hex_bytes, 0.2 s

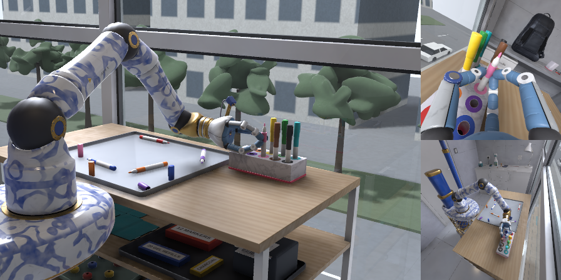R 142 343 1318, 88 8 -46, -47 9 -88, 10, tips 0 -18 146, 9 8 143, -4 8 144. Base. Camera 1222, 1 25 97, 100 -2 0

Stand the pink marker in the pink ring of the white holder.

83080078F800800800EAC8007E57FC8188147FC7E58187FF800800800
